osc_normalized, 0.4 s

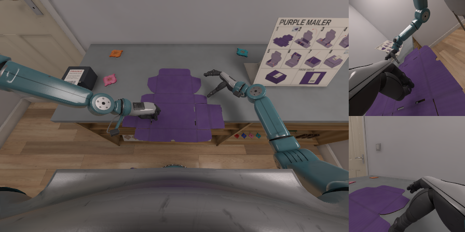R 582 -177 806, 16 74 -65, 94 9 33, 96, tips 15 -13 123, 21 106 124, 4 106 125. L 392 90 800, 11 -22 -97, -29 93 -25, 0, tips 12 -44 121, 23 -49 125, 3 -51 126. Base. Head 0 63. Camera 156 0 1280, 45 0 -89, 0 -100 0

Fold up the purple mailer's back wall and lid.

[0.115, -0.042, -0.030, 0.359, 0.198, -0.133, -1.00, 0.000, 0.000, 0.000, 0.000, 0.000, 0.000, 0.000, 0.000, 0.000, -0.278, -0.261, 0.005, 0.106, 0.051, -0.350, 1.00, 0.000, 0.000, 0.000, 0.000, 0.000, 0.000, 0.000, 0.000, 0.000, 0.000, 0.000, 0.000, 0.000, 0.000]
